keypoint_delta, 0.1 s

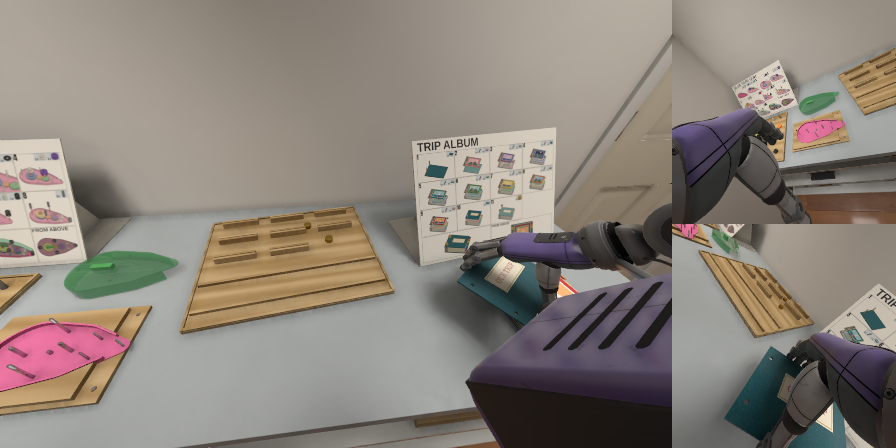R 298 351 257, -3 100 0, -68 -2 73, 96, tips 16 -16 120, 21 112 120, 4 112 121, -12 111 119. L -423 89 -107, 0 100 0, 49 0 -87, 96, tips 15 12 123, 21 -106 124, 4 -106 125, -13 -107 122. Base. Head -29 39. Camera 451, 0 63 78, 100 0 0

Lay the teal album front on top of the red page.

R544500505487500490516501513t498506501i500495502m500497501r500496502 L500500500 B500500500
